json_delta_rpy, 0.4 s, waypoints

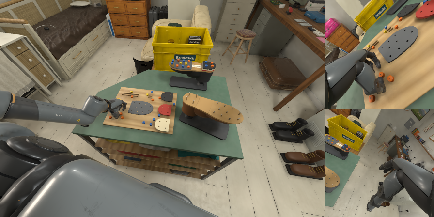R 505 -335 1282, 0 0 -100, 100 0 0, 96, tips 17 -13 122, 29 106 123, 6 107 125, -18 107 121. L 436 419 750, 0 0 -100, -99 -11 0, 14, tips 17 -25 107, 26 -67 109, 6 -44 75, -13 -40 67. Base. Head 21 53. Camera 120 27 1365, 57 22 -79, 36 -93 0

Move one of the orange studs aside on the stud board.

{"right": {"position": {"x": -0.1, "y": -0.1, "z": 0.0}}, "left": {"position": {"x": 0.2, "y": 0.3, "z": -3.4}, "rotation": {"roll": 0.0, "pitch": 0.0, "yaw": 0.2}, "grip": 0.15, "thumb": {"thumb_x": -0.1, "thumb_y": 0.1, "thumb_z": 0.1}, "index": {"index_x": -0.1, "index_y": -0.2, "index_z": 0.1}, "middle": {"middle_x": 0.0, "middle_y": 0.0, "middle_z": 0.4}, "ring": {"ring_x": 0.0, "ring_y": -0.1, "ring_z": -0.2}}}
